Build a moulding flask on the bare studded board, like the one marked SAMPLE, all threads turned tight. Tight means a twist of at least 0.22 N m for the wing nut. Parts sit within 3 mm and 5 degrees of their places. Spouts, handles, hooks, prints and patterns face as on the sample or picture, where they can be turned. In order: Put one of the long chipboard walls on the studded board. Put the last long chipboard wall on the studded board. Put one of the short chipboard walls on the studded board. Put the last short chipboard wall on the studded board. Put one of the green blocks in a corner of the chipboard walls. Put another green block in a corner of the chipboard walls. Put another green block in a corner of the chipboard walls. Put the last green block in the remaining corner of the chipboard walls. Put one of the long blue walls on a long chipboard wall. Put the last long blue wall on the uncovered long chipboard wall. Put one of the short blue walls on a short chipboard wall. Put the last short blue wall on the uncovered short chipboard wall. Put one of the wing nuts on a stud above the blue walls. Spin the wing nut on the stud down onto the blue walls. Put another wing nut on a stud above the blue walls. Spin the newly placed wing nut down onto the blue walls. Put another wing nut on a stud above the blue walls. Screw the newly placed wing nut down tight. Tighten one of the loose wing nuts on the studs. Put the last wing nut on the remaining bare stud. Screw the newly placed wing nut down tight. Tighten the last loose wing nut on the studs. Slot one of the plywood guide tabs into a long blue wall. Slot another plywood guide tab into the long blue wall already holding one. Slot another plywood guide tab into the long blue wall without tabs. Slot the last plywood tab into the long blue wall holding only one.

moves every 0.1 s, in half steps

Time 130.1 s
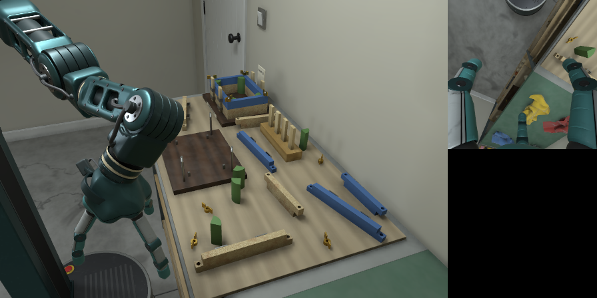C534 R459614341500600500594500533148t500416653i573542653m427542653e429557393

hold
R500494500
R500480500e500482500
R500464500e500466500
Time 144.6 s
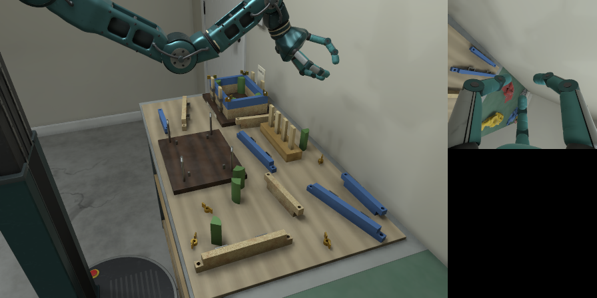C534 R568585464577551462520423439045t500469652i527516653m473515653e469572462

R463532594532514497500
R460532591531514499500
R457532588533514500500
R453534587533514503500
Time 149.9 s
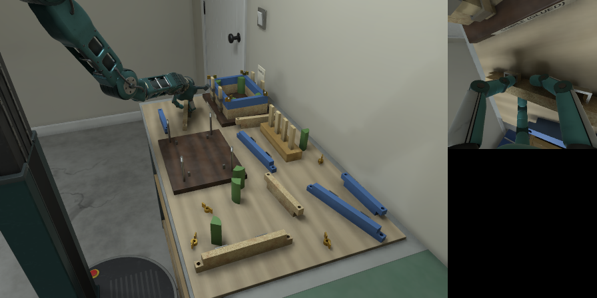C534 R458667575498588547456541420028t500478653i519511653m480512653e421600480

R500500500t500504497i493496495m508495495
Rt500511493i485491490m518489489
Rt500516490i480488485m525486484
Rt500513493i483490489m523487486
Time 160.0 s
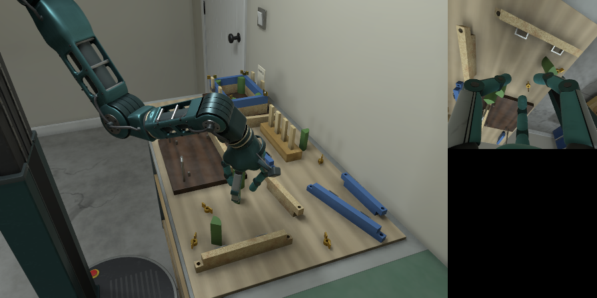C534 R509640402495600508402496483046t500469653i527516653m473516653e438598424

R513538412490534496500
R512546419491532498500
R509552435493530496500
R507556452493528496500
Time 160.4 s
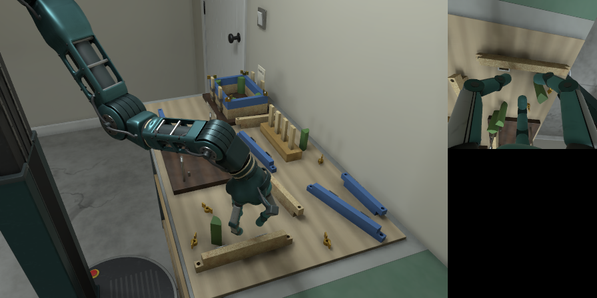C534 R512650384498600504400498507046t500469653i527516653m473516653e440596419

R505550472493520496500
R502538489496512496500
R501522499499506499500
hold
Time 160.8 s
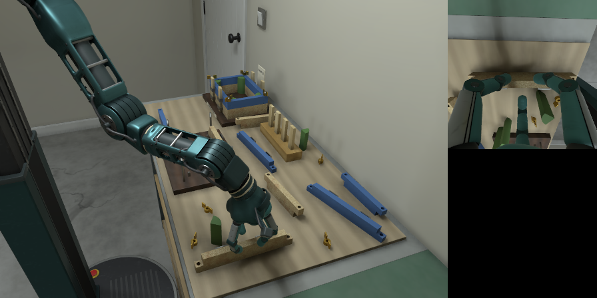C534 R512659380500600501402500519046t500469653i527516653m473516653e440596419

hold
R499498501499500499500
hold
hold
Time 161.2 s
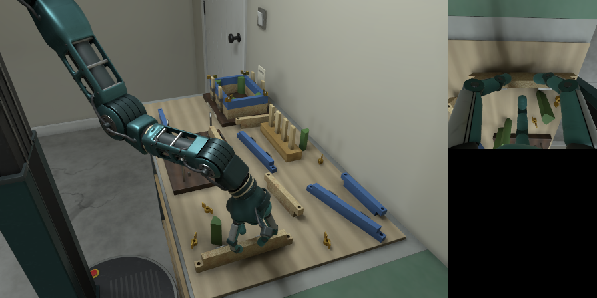C534 R512658380500600500402500519046t500469653i527516653m473516653e439596419

hold
hold
R500508500
R500514500
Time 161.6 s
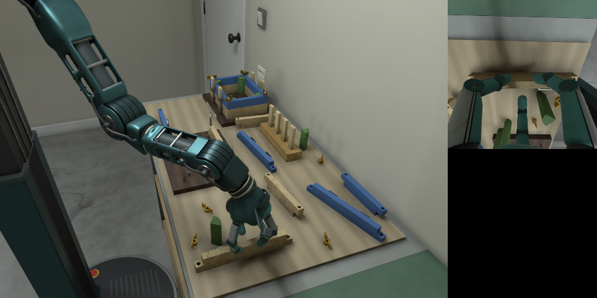C534 R512660380500600500402500519046t500469653i527516653m473516653e439596419

R500520500
R500524500
R500526500
R500526500
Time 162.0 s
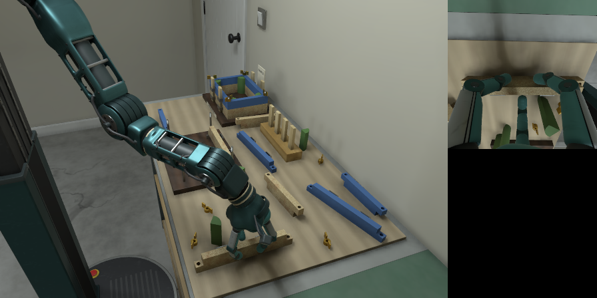C534 R512665380500600500402500519046t500469653i527516653m473516653e440595419

R500520500
R500512500
R500506500
hold
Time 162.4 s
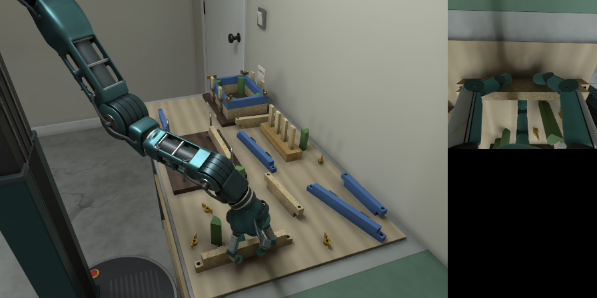C534 R512667380500600500402500519046t500469653i527516653m473516653e441595418

hold
Rt500503500i497498500m503498500
Rt500509500i493496500m508496500
Rt500512500i489494500m511494500
Rt500512500i489494500m511494500
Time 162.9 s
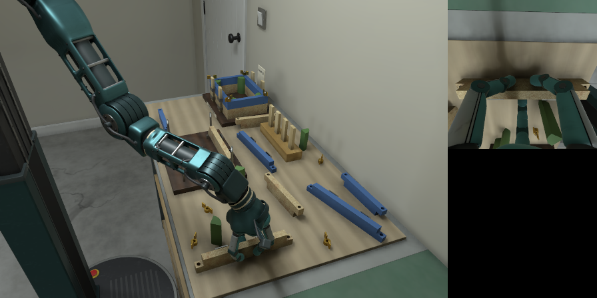C534 R512667380500600500402500519027t500479653i519511653m480511653e441595418

Rt500501499i497498498m504498498
Rt500507494i489494492m513493491
Rt500514490i481489486m522487484
Rt500515491i481489487m522487485
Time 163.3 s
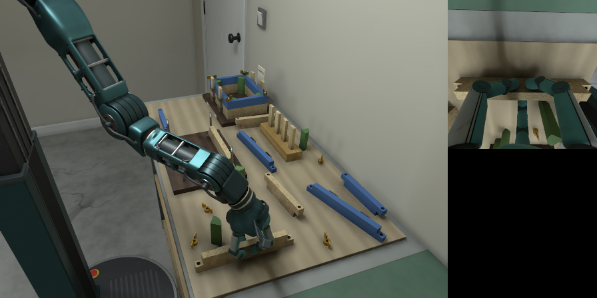C534 R512668380500600500402500519017t500486648i512507648m481511651e441595418

Rt500511494i484491490
R500492500
R500486500t500507497
R500478500
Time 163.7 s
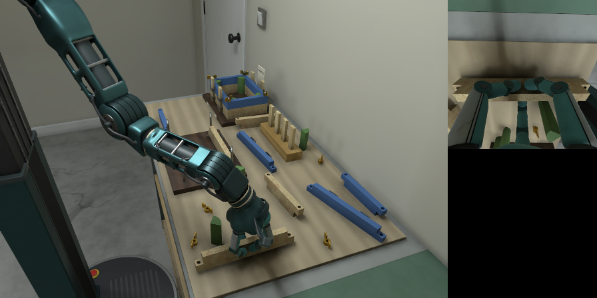C534 R512666380500600500402500519015t500488647i511507648m480511652e440595418

R500470500
R500464500t500508495i485491489m525485484
R499464501t500511494i482489487m528484481
R499470501t500513492i479488484m531482478
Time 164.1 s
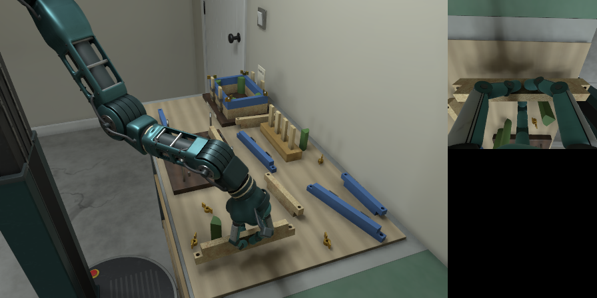C534 R512658380501600500402501519014t500489647i511506648m480511652e439596419

R500476500500500503500t500514491i478487482m533481476
R500486500t500512492
hold
Ri479488483
hold
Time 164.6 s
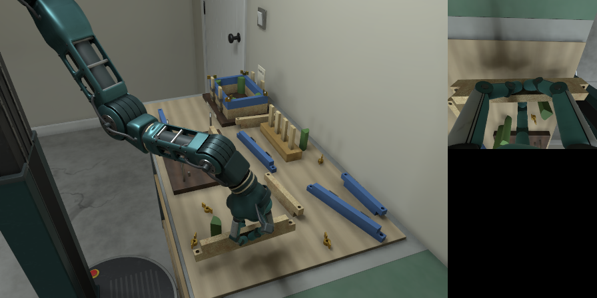C534 R512656380499600500402499519012t500491645i510506647m480512652e440596419

R499494501
R497476506500494500500
R493456513500486500500
R484446532499476501500
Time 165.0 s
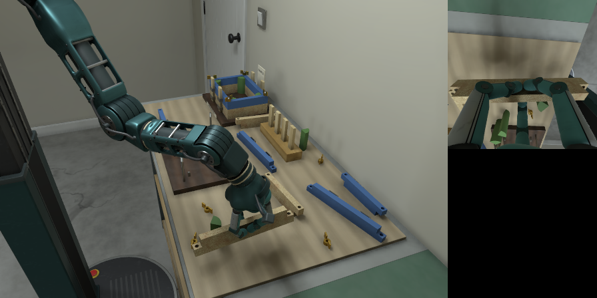C534 R511650382499600500401499511012t500491645i510506647m480512652e439596420

R472444551499470501500
R463448567500466503500
R458456578499464504500
R455466584499462504500
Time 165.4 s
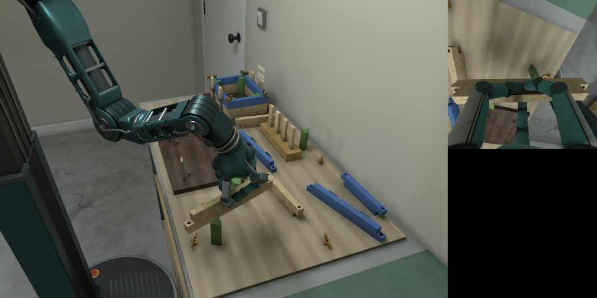C534 R503639397498600497401498485012t500491645i510506647m480512652e433601426

R454474588502464504500
R451478591502464504500
R450482593500464506500t500511494
R450486593500464506500
